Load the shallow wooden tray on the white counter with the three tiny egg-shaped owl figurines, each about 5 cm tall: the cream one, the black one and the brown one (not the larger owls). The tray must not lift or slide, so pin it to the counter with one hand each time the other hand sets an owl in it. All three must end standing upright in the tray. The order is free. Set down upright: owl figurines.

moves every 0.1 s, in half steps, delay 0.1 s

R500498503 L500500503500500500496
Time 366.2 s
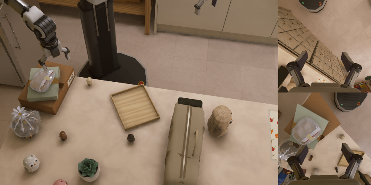C556 R409777474500600500582500557096e353696523 L579769551500600500582500557096e541672606

R501500493 L493504496497500503500
R502506477499502499494 L481510482496500507487
R506516450496502499500 L462522458492502514500
R511526425493504496489 L445532436489502520489
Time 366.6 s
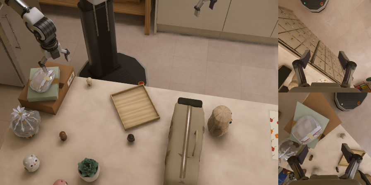C556 R410778471501600500582500557092e355695522 L576770549497600499582503557083e540672605

R512532406491504495500 L433540422485502524500
R513536396491504495495 L429544415482502527489
R512538398490504496500 L426544415481504529500
R513540399489506495496 L426542418481504529490
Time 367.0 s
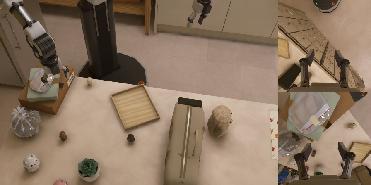C556 R412784453503600496584499555080e367694514 L564778534482598490581520555062e537678595

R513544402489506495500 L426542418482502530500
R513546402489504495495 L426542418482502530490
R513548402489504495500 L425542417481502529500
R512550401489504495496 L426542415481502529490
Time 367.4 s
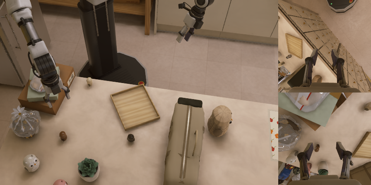C556 R414794432506599490586500552070e385701502 L548787516463591480576542550043e535691581

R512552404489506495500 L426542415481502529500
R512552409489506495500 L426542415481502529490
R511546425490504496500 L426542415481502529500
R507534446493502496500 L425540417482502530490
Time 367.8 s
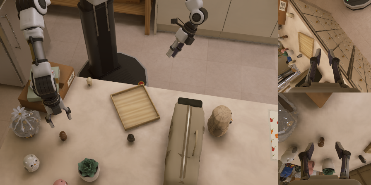C556 R417804414509598485587500549066e398715493 L534795499448580472568559543023e533705572

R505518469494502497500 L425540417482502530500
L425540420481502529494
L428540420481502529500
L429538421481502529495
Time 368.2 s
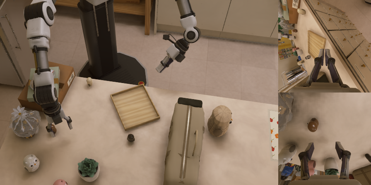C556 R417807409510598483588500548066e401721491 L520803482434566466556575535004e532724564

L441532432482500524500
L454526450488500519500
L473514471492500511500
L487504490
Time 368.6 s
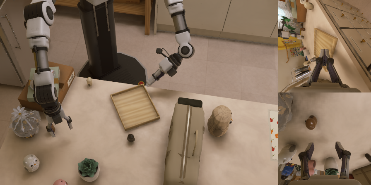C556 R417807409510598482588500548066e401720491 L511809472426555462547583529000e532740561

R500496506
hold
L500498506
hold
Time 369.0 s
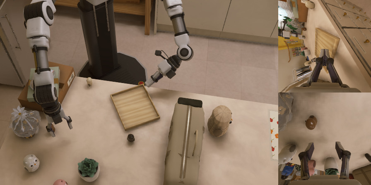C556 R417807409510598482588500548066e401721491 L510809471425554461546584528000e532745561

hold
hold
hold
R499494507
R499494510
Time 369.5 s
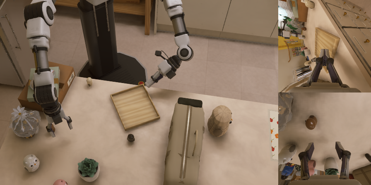C556 R417807409510598482588500548066e401720491 L510809471425554461546584528000e532745561

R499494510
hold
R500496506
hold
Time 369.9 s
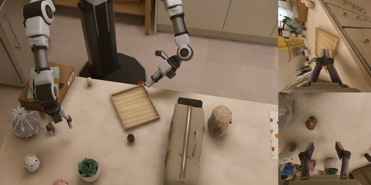C556 R417807410510598482588500548066e401720491 L511809471425554461546584528000e532745561

hold
R497496506500506500500
R496496507500514500500
R495496509499526499500
R493498510499534501500
R490496510499540501500
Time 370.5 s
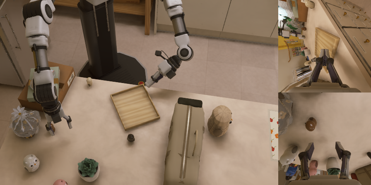C556 R416807410508598481592500538066e400718492 L511809471425554461546584528000e532745561

R490496510500542500500
R490496510500542500500
R490498510500542500500
R490496510499542501500
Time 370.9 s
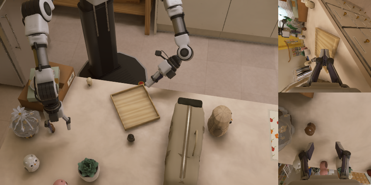C556 R414807411503598480599500512066e400717492 L511809471425554461546584528000e532745561

R490496510499542501500
R490496510499542501500
R490496510500542500500
R490496510500542500500
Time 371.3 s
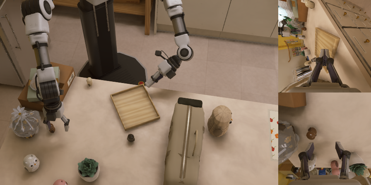C556 R413807412496598479599500484066e400716493 L511809471425554461546584528000e532745561

R490496510500542500500
R489498512500542500500
R490498510500542500500
R490496510499542501500
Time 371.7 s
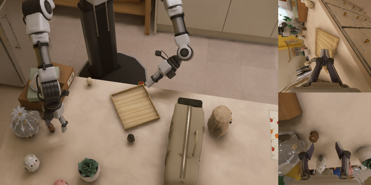C556 R411807413491598481591500458066e401716493 L511809471425554461546584528000e532745561

R490496510499542501500
R492496511499540501500
R490498510500540500500
R489496512500542500500
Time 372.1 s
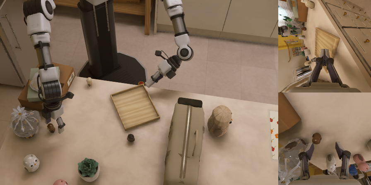C556 R409807414486598484576500435066e402716492 L511809471425554461546584528000e532745561

R489498512500542500500
R489496512499542501500
R492498511499542501500
R492496511500542500500
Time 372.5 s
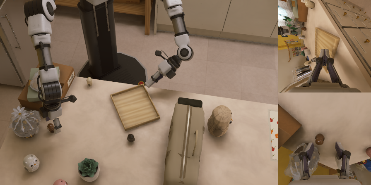C556 R407807415482598488556500417066e403717492 L510809471425554461546584528000e532745561

R492498511500540500500
R490496510500540500500
R490498510500538500500
R493496510500532500500
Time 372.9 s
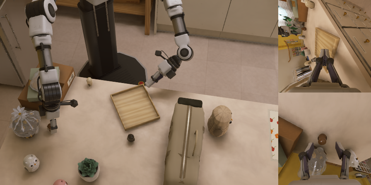C556 R405807417480598493531500405066e403719491 L511809471425554461546584528000e532745561

R495498509500522500500
R497496506499512501500
hold
R500496506
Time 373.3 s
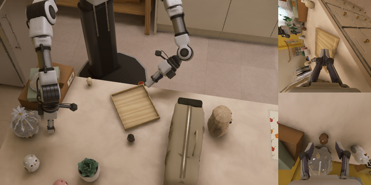C556 R404807417479598496518500402066e404720491 L511809471425554461546584528000e532745561

hold
hold
R497512506500500500495 L490508504
R493530507500500500491 L479518502499498501500
R490548507 L475526501
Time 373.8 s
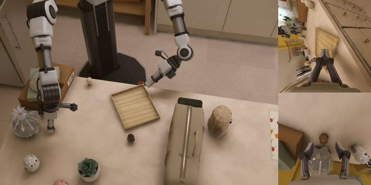C556 R404808417479598496518500402060e404721491 L510810470425554461546584528000e531747561

R489554506 L479524502
R492548506500500500497 L486520503
R494538506499500499460 L494516506
R497520506499500499460 L499512507
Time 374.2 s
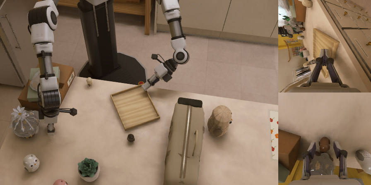C556 R402818417479598496518500402051e404727489 L506815469425553460545585528000e530751561

R500504506500500500460 L500512508
R502488507500500500490 L499510507
R503474506500500500490 L497512506
R507450504500500500490 L499512507
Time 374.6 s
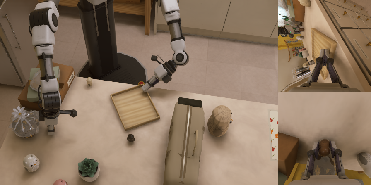C556 R402819418479598496518500402034e404727489 L506817469425553460545585527000e530754561

R510436504
R510438504
R507454504
R504476504
